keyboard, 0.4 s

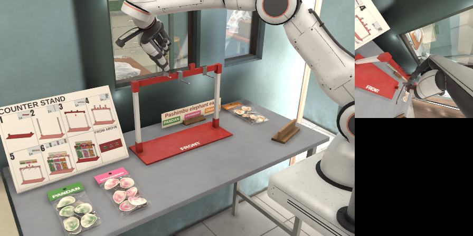R -45 357 1210, 54 82 17, -37 6 93, 0, tips 30 51 177, 31 85 180, 8 50 102, -13 47 96, -28 48 88. Base. Camera 722, 0 43 90, 100 1 0

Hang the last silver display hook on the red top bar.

> a44 f4 w9 i1 q11
